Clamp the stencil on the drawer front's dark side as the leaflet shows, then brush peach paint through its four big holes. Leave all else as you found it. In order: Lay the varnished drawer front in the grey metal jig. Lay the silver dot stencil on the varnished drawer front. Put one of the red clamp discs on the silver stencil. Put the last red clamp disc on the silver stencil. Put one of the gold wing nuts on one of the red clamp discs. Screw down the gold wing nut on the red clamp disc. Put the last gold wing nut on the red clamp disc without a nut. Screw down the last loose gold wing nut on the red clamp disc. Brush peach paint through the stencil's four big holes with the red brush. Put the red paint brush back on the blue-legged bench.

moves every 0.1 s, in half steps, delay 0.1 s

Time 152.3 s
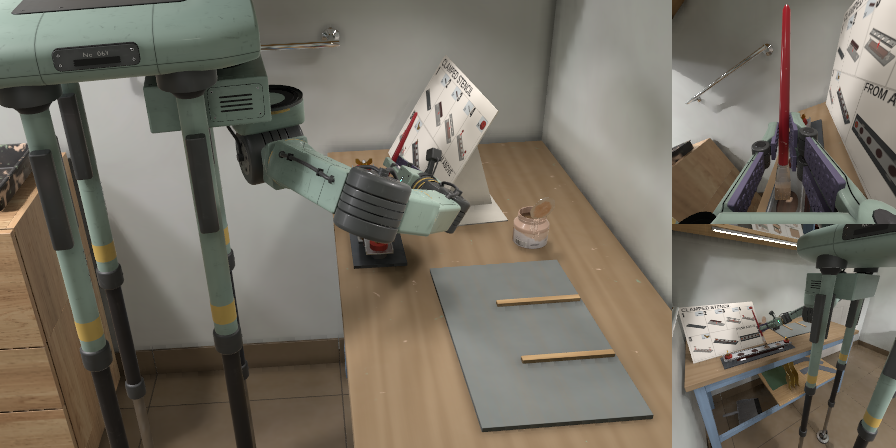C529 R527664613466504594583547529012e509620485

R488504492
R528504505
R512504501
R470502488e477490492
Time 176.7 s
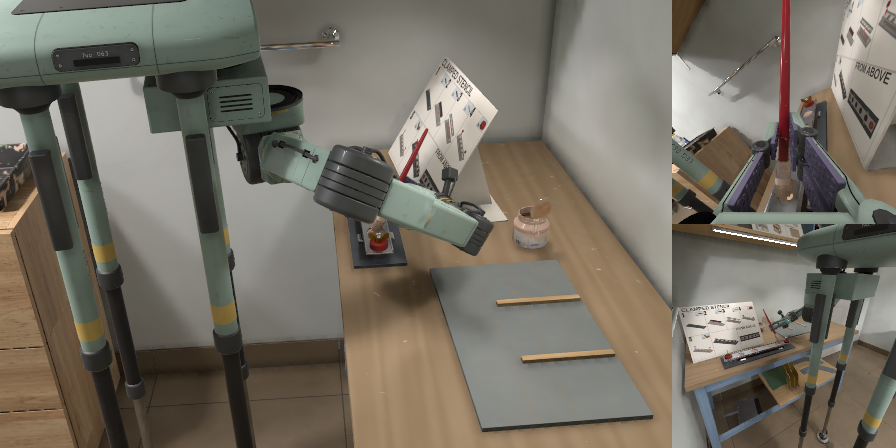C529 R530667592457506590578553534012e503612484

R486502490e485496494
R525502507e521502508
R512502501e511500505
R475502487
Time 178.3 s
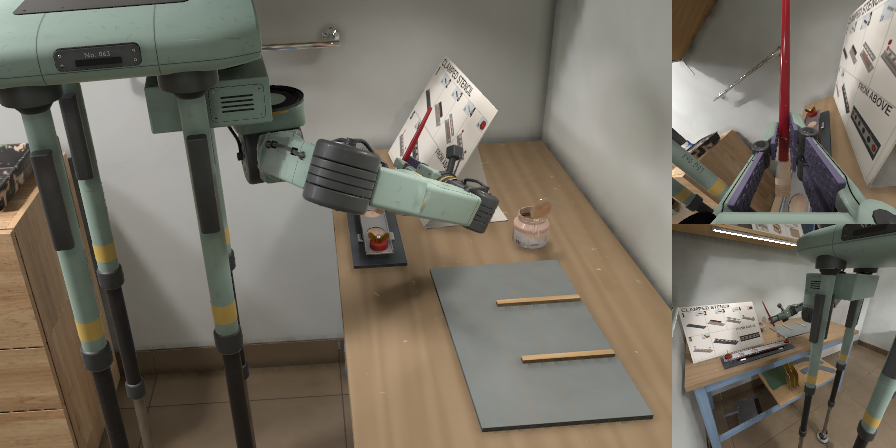C529 R530655591458506591579552533012e497608482

R564518493501526498500
R583520492501534498500e491524489
R592520490500540500500e492524492
R592518490499540502500e490524491
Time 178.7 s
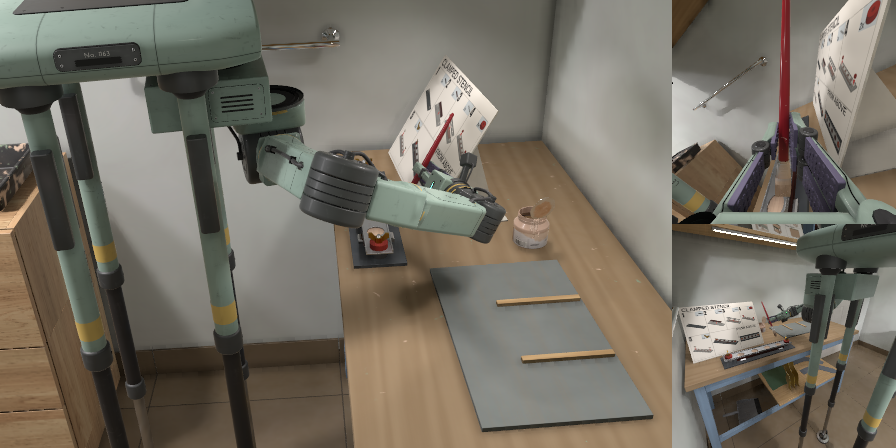C529 R544659590477506597584551517012e496613480

R589512493501540504500e490526491
R588504495502540507500e490524491
R585498499501540511500e493522494
R581496499502540515500e497518497
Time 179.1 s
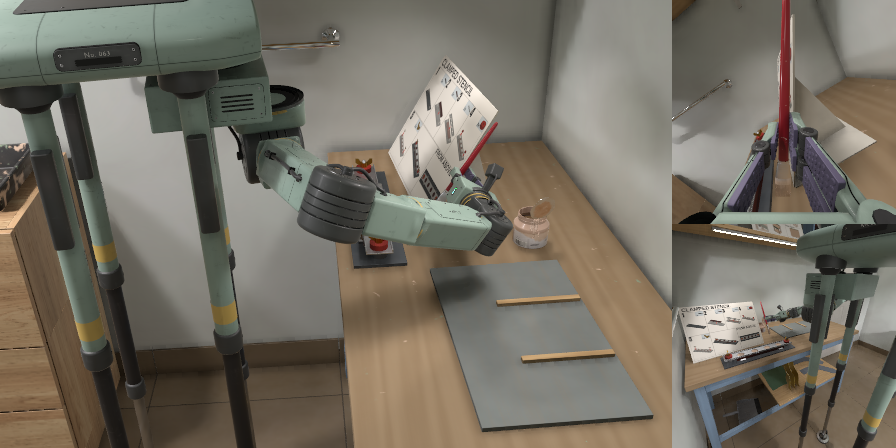C529 R563661588504505600584554494012e495618479

R574492502503538518500
R570488503503536519500
R565488503502534523500
R561490506503532526500
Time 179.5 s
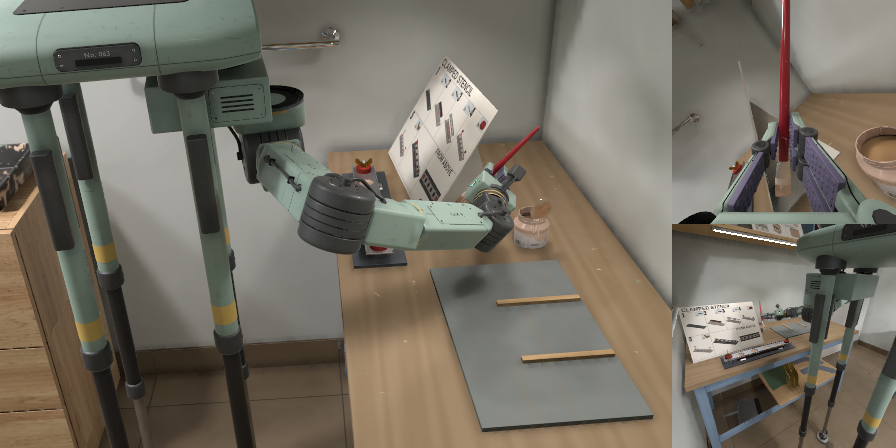C529 R578659589529505595571565474012e495621479

R554490509505530526500
R549492509505530528500
R545492510504528530500
R540494511504526530500
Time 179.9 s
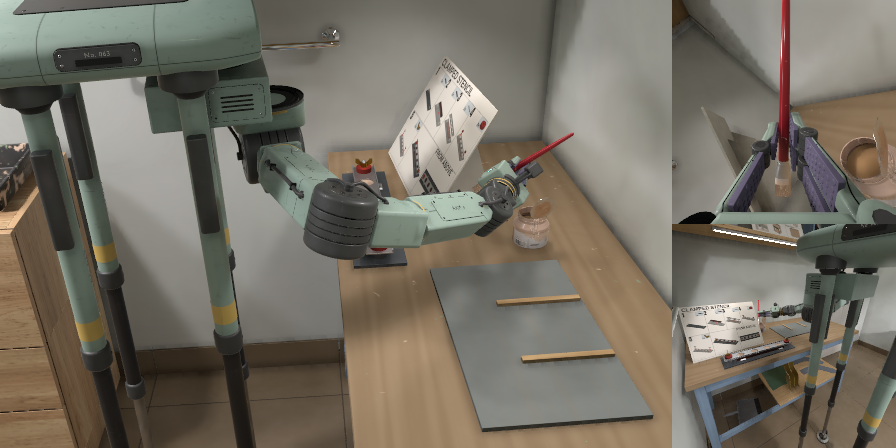C529 R590658590547510587550578463012e497623479

R535498510502526530500
R530502510502526532500
R527504514501524534500
R523508513501522534500
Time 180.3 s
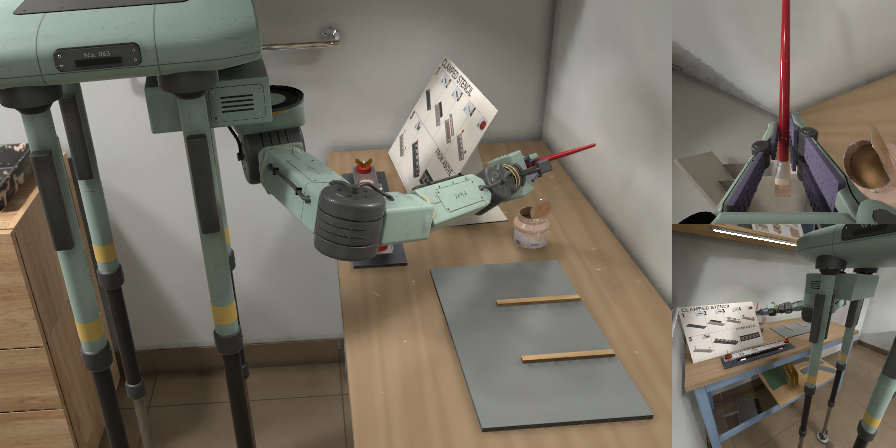C529 R597657593559521578524588458012e501624481

R520510512499522533500e526502511
R517512513499522533500e528504512
R514514516499522533500
R513516514499522533500
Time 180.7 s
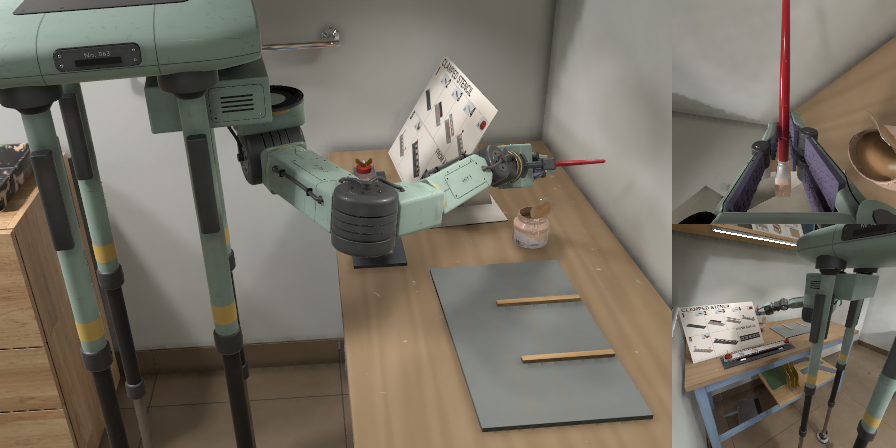C529 R601660596563536568495590456012e508624484

R511516513497520534500
R510516515495520534500
R508518515495520534500
R508520517495520534500
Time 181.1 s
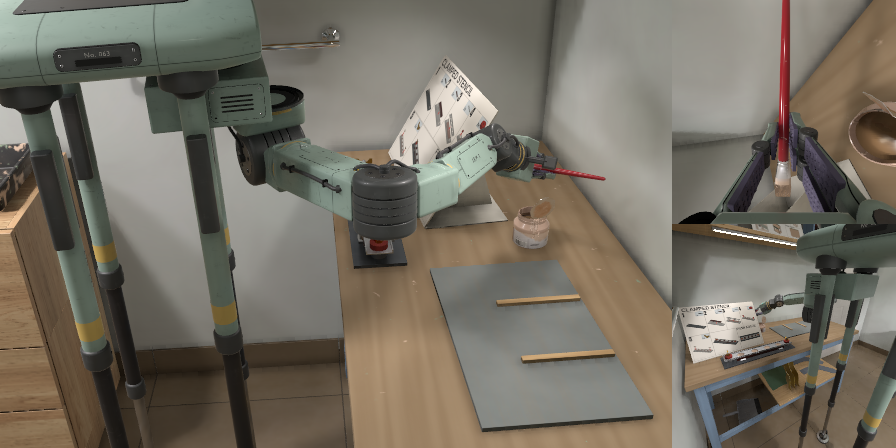C529 R603663599562553558467584457012e516618490

R508518515493520533500
R509518519490520535500
R511518520491520533500
R515516521491520533500e549468557
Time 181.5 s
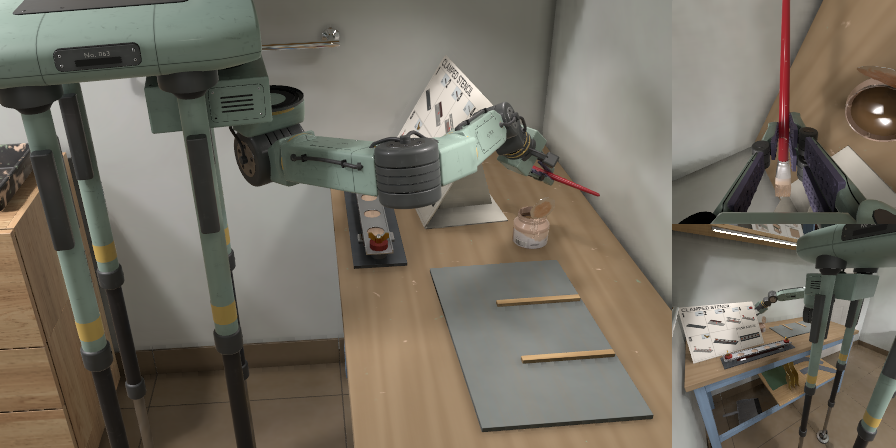C529 R605667602554571546442571460012e526611500

R519514522491522533500
R520514524489522532500
R521516529490522530500
R524516532488522530500
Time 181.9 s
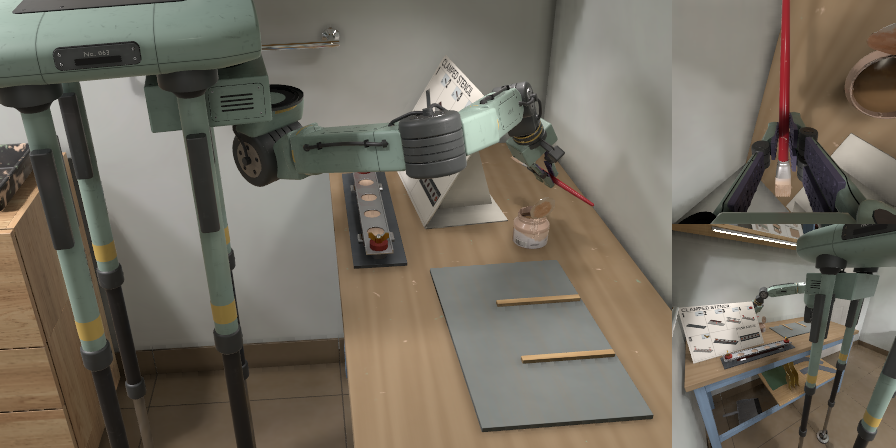C529 R609671607542585533421552467012e536607513

R530518535488524530500
R533518538488524528500
R533522540488524528500e545508600
R530522541486524527500
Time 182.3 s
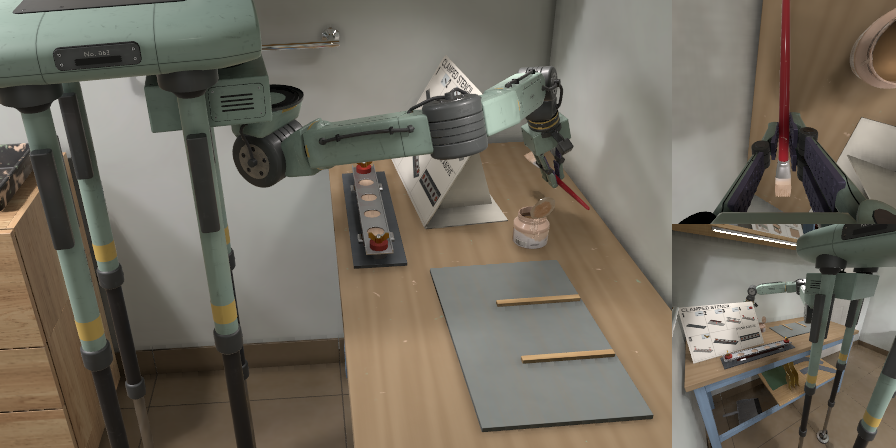C529 R615675615526595520407530478012e547609533

R526524542485524525500
R522528541485524525500
R519534538487524523500
R515540535488524522500
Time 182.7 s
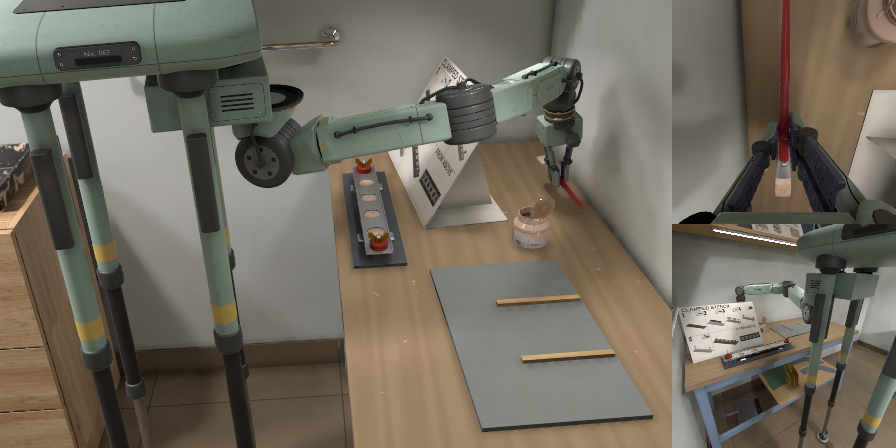C529 R620680624509599506401509493012e554615557

R510552524490516514500
R505562512494508507500
R503556503e502526515
R502540501
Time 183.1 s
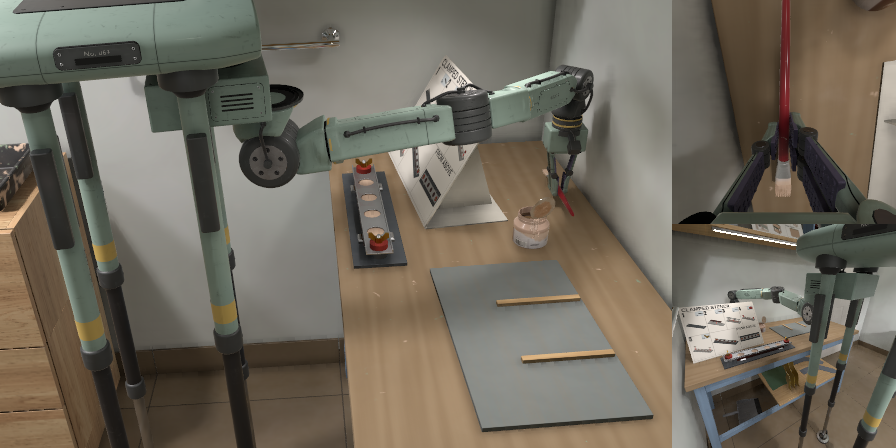C529 R622692628499600500400499503012e555623569

R500520500
hold
hold
R500504500500500500516
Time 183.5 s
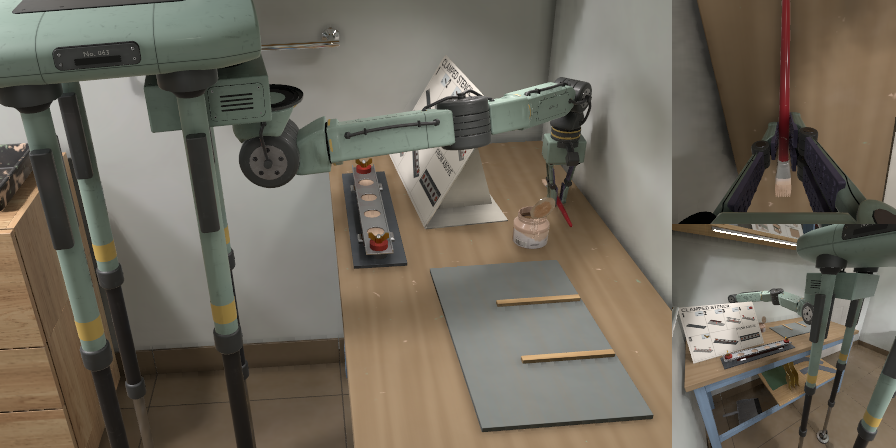C529 R622695628500600500400500503012e555624569

hold
hold
hold
hold
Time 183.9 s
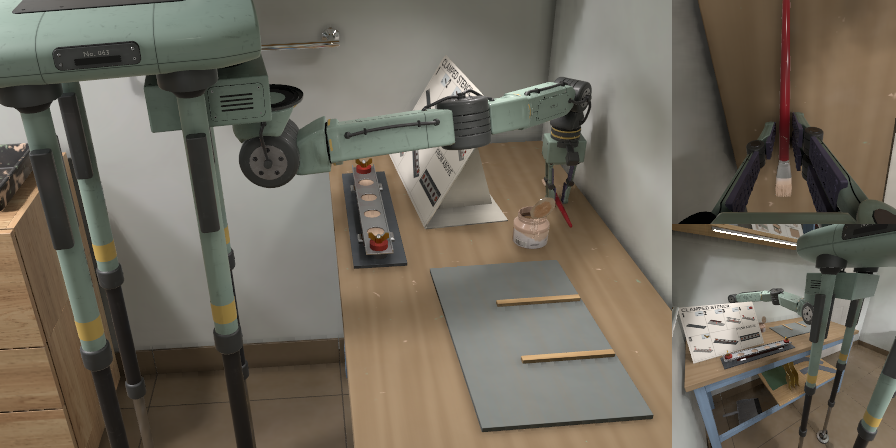C529 R622695628500600500400500503028e555624569

hold
R498492499
R498470499
R498438491500500500508
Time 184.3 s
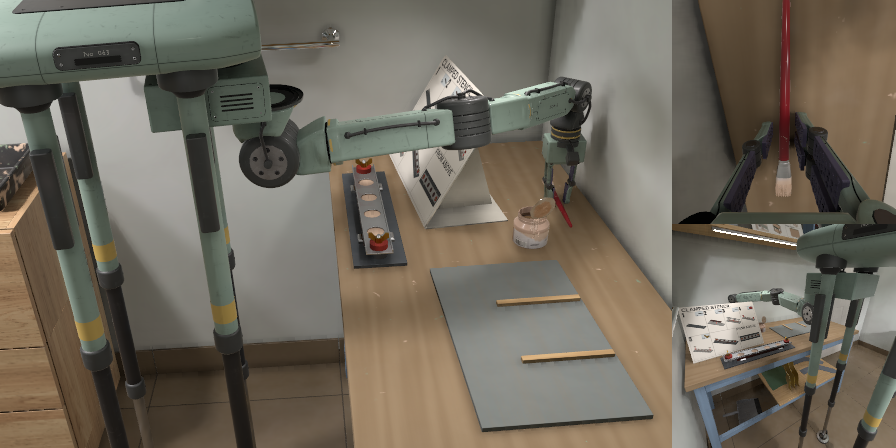C529 R622694628500600500400500503028e555622568

R493416479e494448478
R490408470500500500519
R484408467
R483408462499500502517
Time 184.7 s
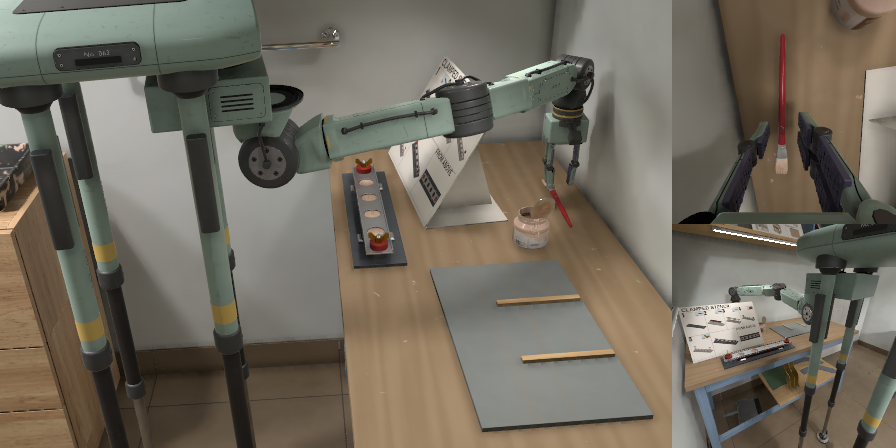C529 R620677624500600500400500503044e553612561

R483414462
R488430470500500500508e487458473
R491452479
R495474488
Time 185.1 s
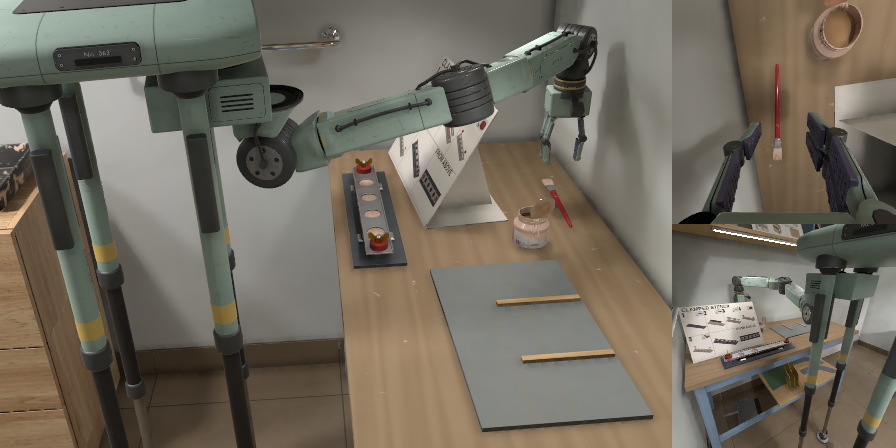C529 R617660617501600500400501503060e550603555

R497490495499500502500
hold
hold
hold
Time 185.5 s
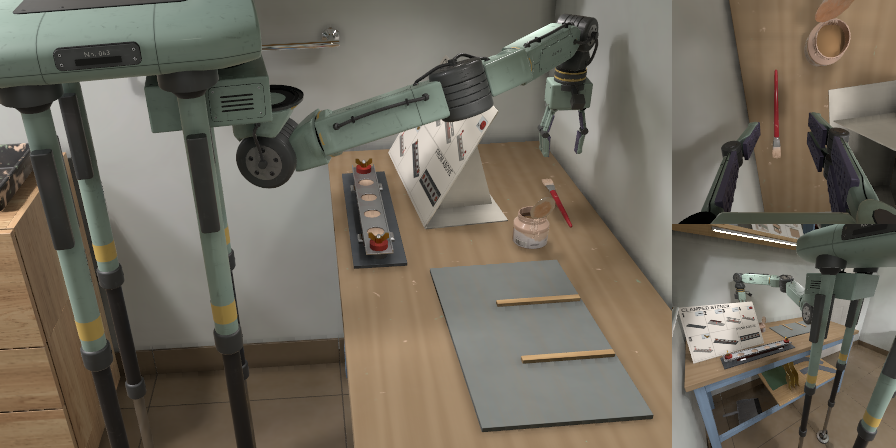C529 R617658616500600500400500503060e550603555

hold
hold
hold
hold
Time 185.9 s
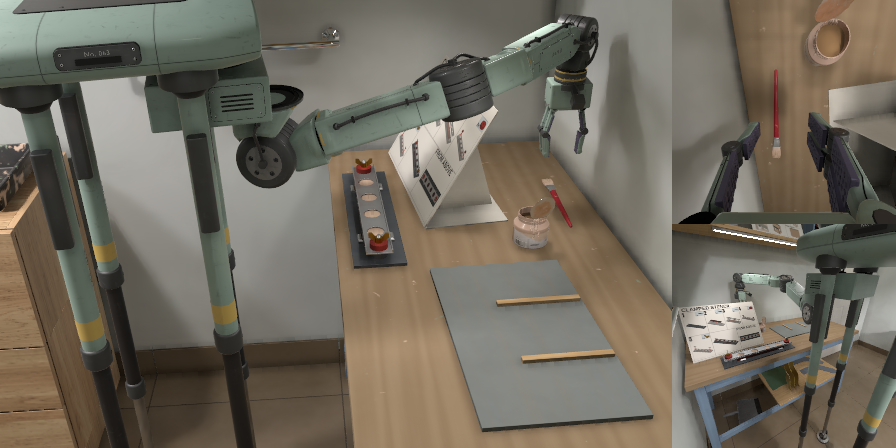C529 R617658616500600500400500503060e550603555

hold
hold
hold
hold
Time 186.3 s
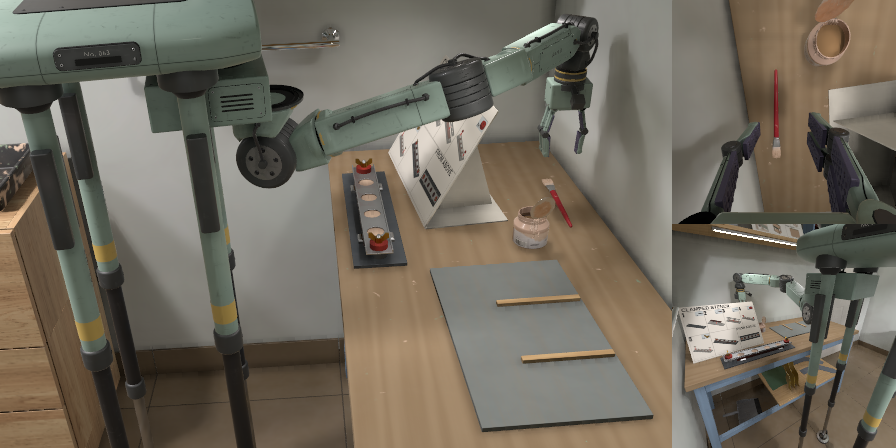C529 R617658616500600500400500503060e550603555

hold
hold
hold
hold
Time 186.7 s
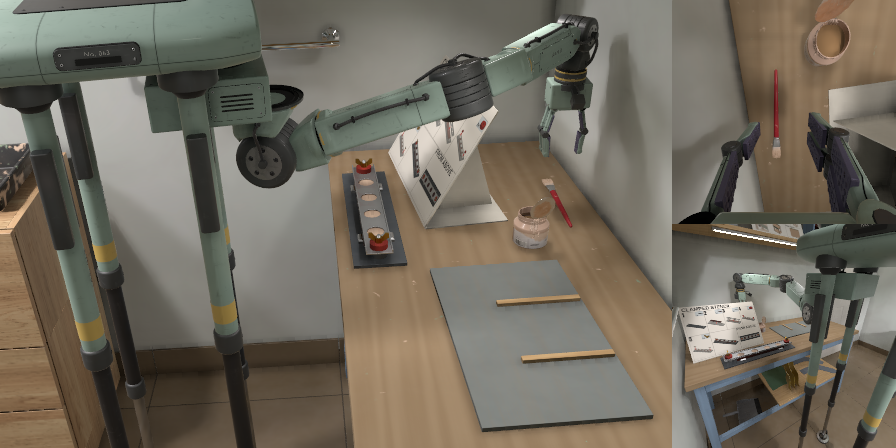C529 R617658616500600500400500503060e550603555

done
